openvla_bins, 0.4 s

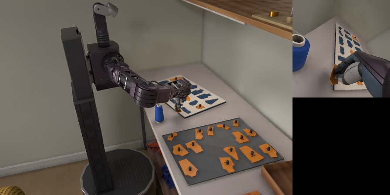R 173 53 1344, 8 87 49, -1 -49 87, 3, tips 13 30 105, 21 45 106, 5 46 106, -8 35 47, -18 35 43. Base. Camera 782, -8 -87 -49

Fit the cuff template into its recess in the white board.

124 94 191 126 93 108 0 128 128 128 128 128 128 128 128 128 128 129 128 128 128 128 128 128 128
